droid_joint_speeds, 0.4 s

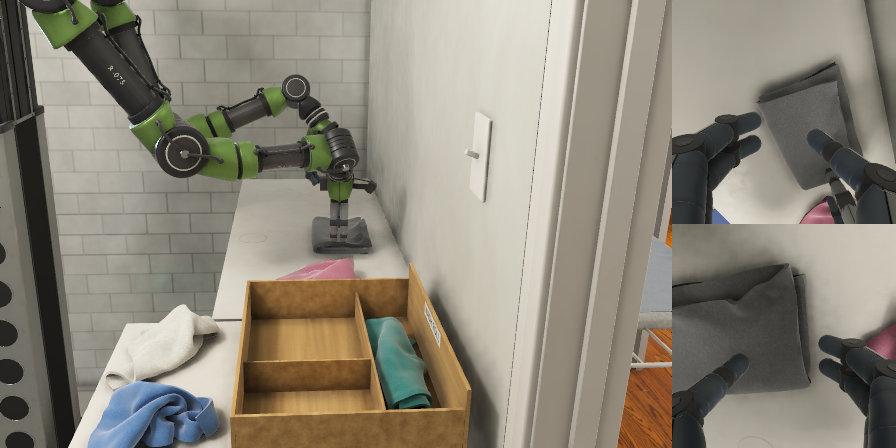R joints -20 28 63 44 -72 109, 613 64 58, 1 12 -99, -10 -99 -12, 61, tips 0 -40 146, 12 38 147, -12 39 147. L joints 9 11 102 27 -77 143, 591 249 132, 6 -3 -100, 86 -50 7, 40, tips 0 29 145, 12 -28 147, -12 -28 147. Torso joints 695. Base. Camera 494 -1484 602, 7 94 -32, 100 -7 1

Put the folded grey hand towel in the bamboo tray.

[0.00, 0.00, -0.01, 0.01, 0.02, -0.03, 0.51, 0.000, 0.000, 0.000, 0.000, 0.000, 0.000, 0.000, 0.000, 0.000, 0.00, 0.00, 0.00, 0.00, 0.00, 0.00, 0.69, 0.000, 0.000, 0.000, 0.000, 0.000, 0.000, 0.000, 0.000, 0.000, 0.000, 0.000, 0.000, 0.000]
